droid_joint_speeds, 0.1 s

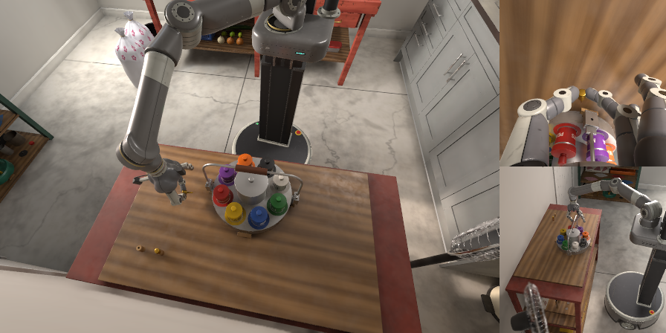R joints 45 86 63 56 143 -86 5, 721 -201 68, -5 14 -99, -91 -41 -1, 8, tips 0 -18 174, 30 95 176, 0 14 176, -30 98 175. Torso joints 893. Base. Camera 969 148 834, -47 -16 -87, -29 96 -2

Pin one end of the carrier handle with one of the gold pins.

[0.41, 0.15, 0.35, 0.26, 0.14, -0.12, 0.41, 1.00, 0.000, 0.000, 0.000, 0.000, 0.000, 0.000, 0.000, 0.000, 0.000, 0.000, 0.000, 0.000, -0.034, 0.000, 0.000, 0.00]
